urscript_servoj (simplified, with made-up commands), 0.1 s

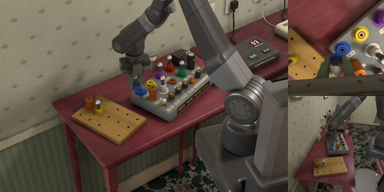R joints -40 44 93 1 43 41, 466 255 898, 0 1 -100, -3 -100 -1, 26. Torso joints 494. Camera -954 607 2025, 75 -20 -63, -28 -96 -3
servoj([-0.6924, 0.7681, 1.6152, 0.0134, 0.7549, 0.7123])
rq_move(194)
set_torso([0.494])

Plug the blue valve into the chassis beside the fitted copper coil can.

servoj([-0.6536, 0.7797, 1.6240, 0.0055, 0.7365, 0.6791])
rq_move(215)
